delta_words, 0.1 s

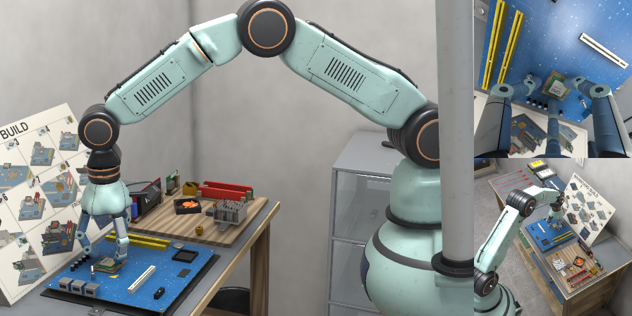R -245 559 1073, 2 100 -1, -37 0 -93, 41, tips 0 -30 147, 24 14 146, -24 14 146. Base. Camera 605, 0 32 95, 100 0 0

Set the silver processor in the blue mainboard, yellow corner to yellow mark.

R right 4 up 12 away 3 cw 3 open 31t500477499i517509500m483509500
